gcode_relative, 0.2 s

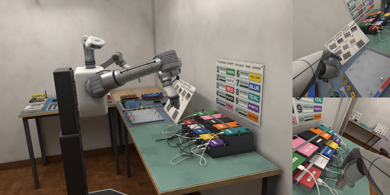R 556 -148 185, 16 10 -98, -4 -99 -10, 7, tips 17 34 122, 18 67 124, 6 47 80, -11 44 71. L 378 427 283, 0 -1 -100, -97 23 0, 0, tips 27 -86 102, 31 -119 131, 6 -43 70, -10 -41 63. Base. Camera 37 -1549 633, 22 95 -24, 97 -24 -5

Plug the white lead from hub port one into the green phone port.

T1 G91 G1 X-48.2 Y-15.5 Z11.2 A-2.7 B0.3 C1.6 S7.4
